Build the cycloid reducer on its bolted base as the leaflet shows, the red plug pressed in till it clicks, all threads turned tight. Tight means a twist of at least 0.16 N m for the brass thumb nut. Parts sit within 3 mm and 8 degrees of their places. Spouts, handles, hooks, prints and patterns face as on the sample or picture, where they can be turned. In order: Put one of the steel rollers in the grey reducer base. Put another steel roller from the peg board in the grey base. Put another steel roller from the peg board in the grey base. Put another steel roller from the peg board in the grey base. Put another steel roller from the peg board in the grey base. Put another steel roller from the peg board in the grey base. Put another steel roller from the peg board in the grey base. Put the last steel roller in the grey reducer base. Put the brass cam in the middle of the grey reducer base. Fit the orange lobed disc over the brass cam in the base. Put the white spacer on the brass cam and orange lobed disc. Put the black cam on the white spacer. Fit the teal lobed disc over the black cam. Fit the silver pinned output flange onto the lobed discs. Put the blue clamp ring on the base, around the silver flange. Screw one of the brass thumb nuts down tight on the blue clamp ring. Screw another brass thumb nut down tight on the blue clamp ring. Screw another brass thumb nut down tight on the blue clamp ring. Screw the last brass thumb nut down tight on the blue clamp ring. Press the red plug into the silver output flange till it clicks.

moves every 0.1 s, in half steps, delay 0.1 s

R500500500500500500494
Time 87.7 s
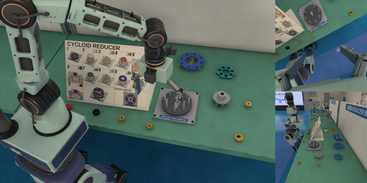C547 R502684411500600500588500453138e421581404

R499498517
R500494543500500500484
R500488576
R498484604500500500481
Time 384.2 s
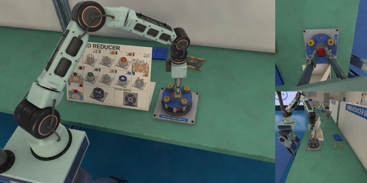C547 R525728460500600500497500400033e452614439

hold
R500490500
R500472500
R496446501500500500510
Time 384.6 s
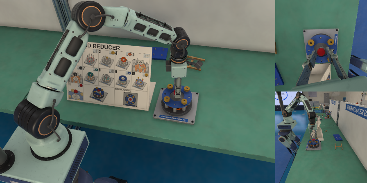C547 R525727460500600500497500400041e451614439

R490422500
R484406500500500500524e465462485
R479410499
R480430501498500501508
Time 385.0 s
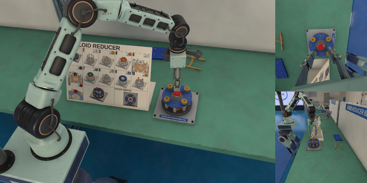C547 R523711460500600500497500400062e446607436

R487456500
R494478499
R498492501
hold
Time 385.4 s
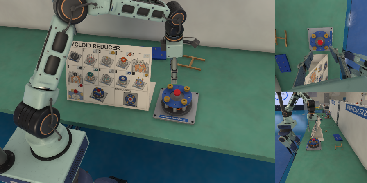C547 R520700460500600500497500400070e441602434

hold
hold
hold
hold
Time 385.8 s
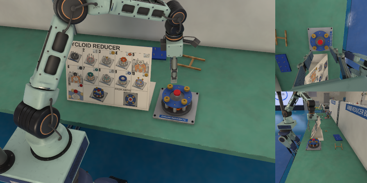C547 R520700460500600500497500400070e441602434

hold
hold
hold
hold
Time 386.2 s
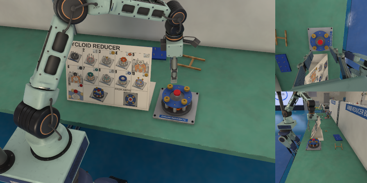C547 R520700460500600500497500400070e441602434

hold
hold
hold
hold
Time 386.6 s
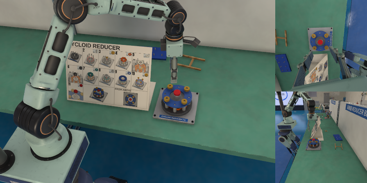C547 R520700460500600500497500400070e441602434

done
